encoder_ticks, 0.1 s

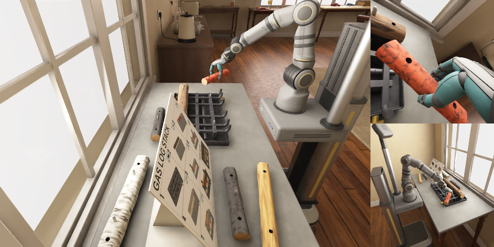R joints -10 2 -42 126 -22 17 32, 406 -229 917, 0 -1 -100, 71 -70 1, 34, tips 13 15 104, 17 61 105, 3 62 105. Torso joints 485. Base. Camera 558 933 1373, 2 -83 -56, -100 -2 -1
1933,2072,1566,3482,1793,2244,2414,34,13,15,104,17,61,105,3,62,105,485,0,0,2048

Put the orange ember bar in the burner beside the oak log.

1892,2054,1622,3490,1855,2236,2312,19,14,32,101,17,49,103,3,55,103,485,0,0,2048
